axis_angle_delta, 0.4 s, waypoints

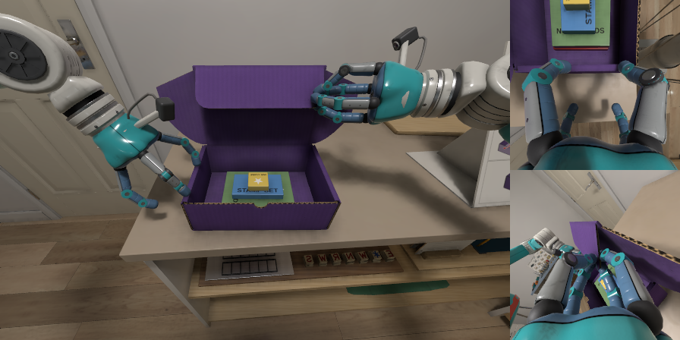R 467 -106 198, 40 90 -15, -8 -14 -99, 2, tips 0 -6 121, 9 0 124, 0 10 124, -8 0 123. L 391 145 75, 1 -45 -89, -71 -63 31, 86, tips 0 50 123, 50 0 123, 0 -50 123, -49 0 123. Base. Head 0 41. Camera 158 0 306, 75 0 -66, 0 -100 0

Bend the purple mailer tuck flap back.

right position: -0.6 -0.1 0.9; rotation: 0.31 0.95 -0.06 16.3; gripper: 0.0; thumb: 0.0 2.3 -1.7; index: -4.0 0.2 -4.5; middle: 0.0 -4.1 -4.8; ring: 3.9 0.2 -4.2
left position: -0.1 0.1 -1.0; rotation: 0.95 0.26 -0.16 2.5; gripper: 7.1; thumb: 0.0 -0.8 0.0; index: -0.9 0.0 0.1; middle: 0.0 0.0 0.0; ring: 0.0 0.0 0.0
base: 0.0 0.0 0.0
